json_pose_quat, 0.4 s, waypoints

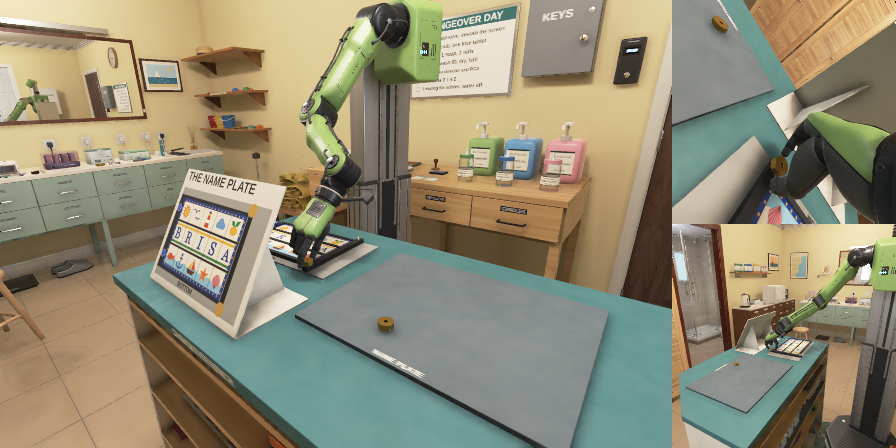R 335 -589 35, -27 -15 -95, 48 -88 0, 21, tips 15 22 124, 15 72 125, 6 43 74, -10 40 66. Base. Camera 1005 -930 367, -80 51 -32, 54 84 -3
{"arm": {"position": [0.335, -0.589, 0.035], "rotation": [0.038, 0.957, 0.246, -0.153], "gripper": 0.021, "thumb": [0.015, 0.022, 0.124], "index": [0.015, 0.072, 0.125], "middle": [0.006, 0.043, 0.074], "ring": [-0.010, 0.040, 0.066]}, "base": [0.000, 0.000, 0.000]}

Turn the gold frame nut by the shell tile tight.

{"arm": {"position": [0.337, -0.588, 0.034], "rotation": [0.040, 0.952, 0.261, -0.154], "thumb": [0.016, 0.022, 0.124], "index": [0.015, 0.071, 0.125], "middle": [0.006, 0.044, 0.074]}}
